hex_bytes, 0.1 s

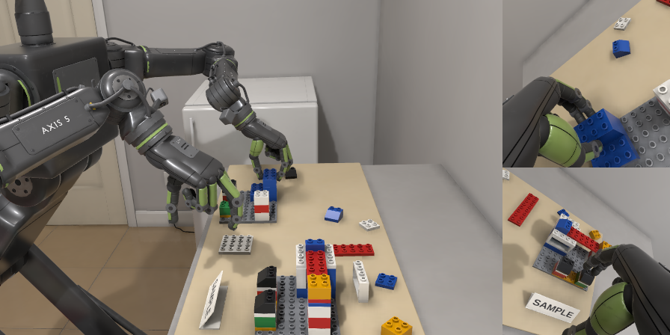R -92 339 663, 0 100 1, 98 0 -21, 84, tips 14 -3 124, 23 96 126, 6 96 126, -10 40 66, -22 39 59. L 27 435 1059, 0 100 -1, -100 0 7, 27, tips 15 -23 124, 24 -65 125, 5 -65 125, -10 -42 56, -22 -42 51. Base. Camera 1312, -2 36 93, 100 5 0

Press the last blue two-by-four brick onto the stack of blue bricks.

8008008008008008002058008008008008008008008008008008008008008008007F48027E0800800800AA17FF8258038007E28048007E4803800800800800800800800800800
